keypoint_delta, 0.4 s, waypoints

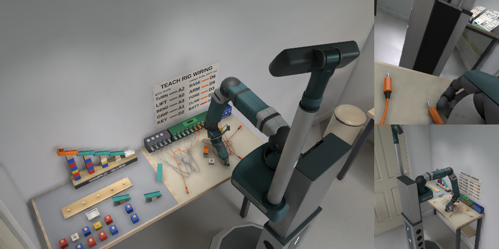R 244 1453 1136, 30 95 5, 17 0 -99, 15, tips 17 26 106, 17 68 108, 6 44 74. Base. Camera 1449, 1 71 70, 100 -1 0

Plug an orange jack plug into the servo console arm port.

R498503499502499493499499510t500505500i501492500m500500500 B500500500
